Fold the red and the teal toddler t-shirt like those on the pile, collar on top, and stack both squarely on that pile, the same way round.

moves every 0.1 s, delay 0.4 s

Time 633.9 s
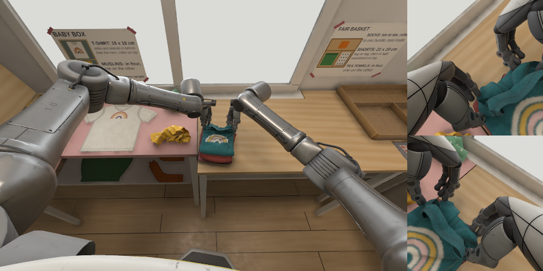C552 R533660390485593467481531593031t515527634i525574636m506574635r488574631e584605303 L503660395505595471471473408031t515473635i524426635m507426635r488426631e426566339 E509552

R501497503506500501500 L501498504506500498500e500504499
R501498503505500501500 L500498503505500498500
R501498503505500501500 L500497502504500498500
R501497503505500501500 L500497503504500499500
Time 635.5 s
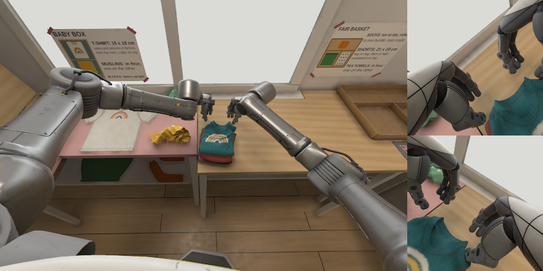C552 R534653398481597487481509598030t515527634i525573636m506574635r488574631e588607300 L504654403512599491471495404030t515473635i524426635m507426635r488426631e421569337 E509552

R501486496 L499486496
R501492497 L499491498
hold
L500499499
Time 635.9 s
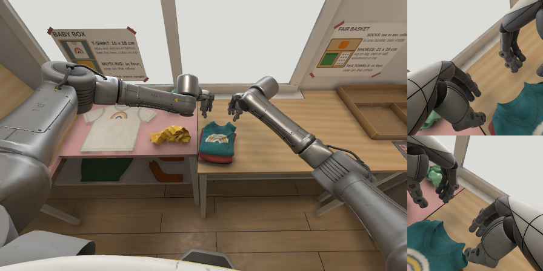C552 R534647398481597488481509598030t515527634i525573636m506574635r488574631e590606301 L504648403512599491471495404030t515473635i524426635m507426635r488426631e419566337 E509552

R500499499
R500498498501500500500 L499498497501501500500t500502499i500498500m500497500r500498500
R499499495503501499500 L495494496t499505499i500494500m500494500r500494500
R499500490505501499500 L490490494502501499500t499509500i500491500m500491500r500491500
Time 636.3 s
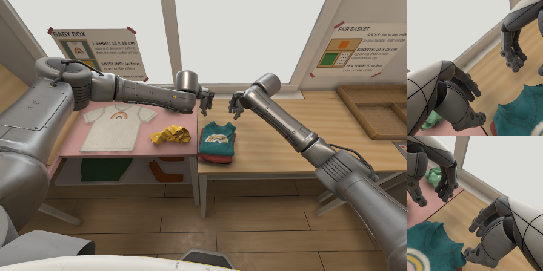C552 R535645397481597487481509598030t515527634i525573636m506574635r488574631e591605301 L503645403512599491471495404030t515473635i524426635m507426635r488426631e418563338 E509552

R499501486507502498500 L484485491504502498500t498510500i500490500m500490500r500489500e480491495
R498501484510502497500 L480482489505503498500t498511500i500489500m500489500r500489500e474489492
R498502482511502496500 L477480488505504498500t498511500i500489500m500489500r500489500e472492490
R498502481511503496500 L475481486505504498500t498511500i500489500m500489500r500489500
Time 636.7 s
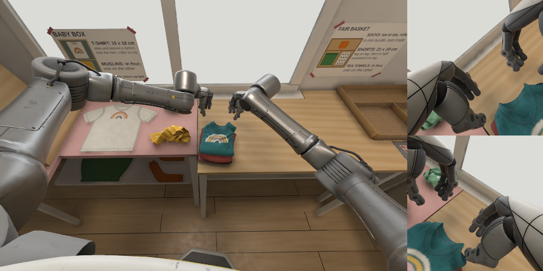C552 R534645396482598490482506598030t515527634i525573636m506574635r488574631e592606300 L502644402512599492470496405038t514476634i525422635m507422635r488422631e416563337 E509552

R498503482511503497500 L474482485504503498500t498511500i500489500m500489500r500489500
R499504483509503497500 L473483484504502498500t498511500i500489500m500489500r500489500
R500503483508503497500 L473484484504501498500t498511500i500489500m500489500r500490500
R500504484508502497500 L472484483504500498500t498511499i500491500m500489500r500490500
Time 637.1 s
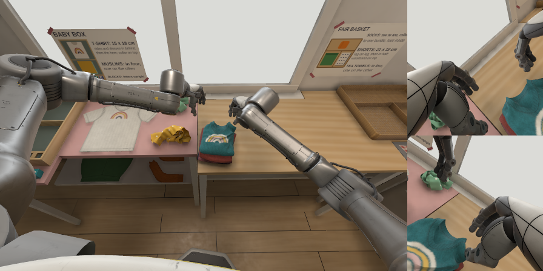C552 R534646390486599506485492599030t515527634i525573636m506574635r488574631e595613292 L493636398515599500466505406065t512489634i525408635m507408635r488408631e404559333 E509552

R500505484507502497500 L472485482503500498500t499508499i500492500m500491500r500491500
R501505485507502498500 L472485482503501498500
R501504486507503498500 L473487482504501499500e475491478
R501504488506502498500 L476489483503501499500e479492480
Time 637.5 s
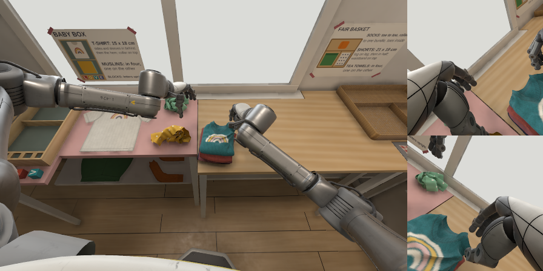C552 R534647384491598520489479597030t515527634i525573636m506574635r488574631e595621282 L481629392518598506464512408094t510504634i525393635m507394636r488394632e390557325 E509552

R501503491504501498500 L482492487502501499500e484493484
R502502494503501499500 L489496491
L495498496500500500500
R501500498
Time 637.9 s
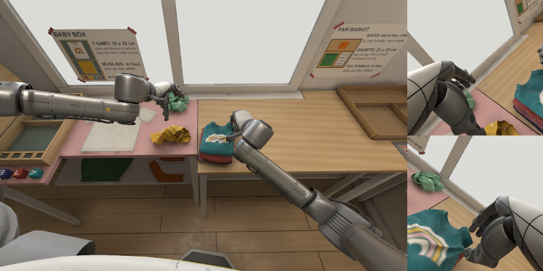C552 R534649379495595530491469595030t515527634i525573636m506574635r488574631e594627273 L469623385520597512463519409104t509510633i525388635m507387636r488387632e377554315 E509552

hold
hold
hold
hold
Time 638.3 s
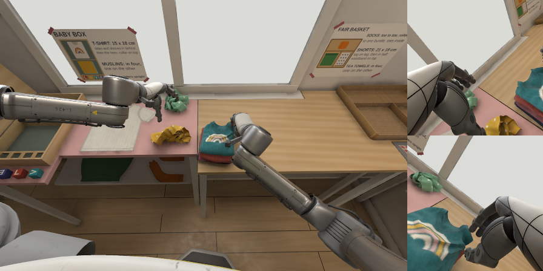C552 R535650377497594534492466594030t515527634i525573636m506574635r488574631e594629270 L465621382521597513463520409104t509510633i525388635m507387636r488386632e372551309 E509552

R502499499
R502500499
hold
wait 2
Rt501505500i501508501m500502501
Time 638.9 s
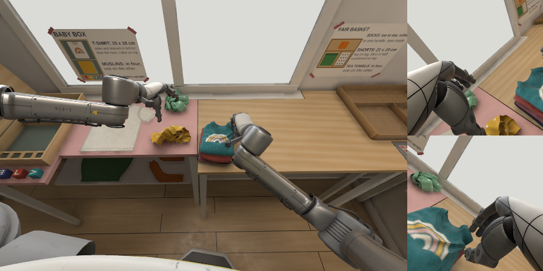C552 R535650377497594534492466594030t515527634i525573636m506574635r488574631e594629270 L465621382521597513463520409104t509510633i525388635m507387636r488386632e372551309 E509552

Rt504522499i502529500m501519504r500509502
Rt509548489i503558487m500554500r499528503
Rt513565473i502562476m499573486r496558492
Rt512555468i501546474m498564476r493567476
Rt507532476i500521485
Rt503512490i501510491m499513489
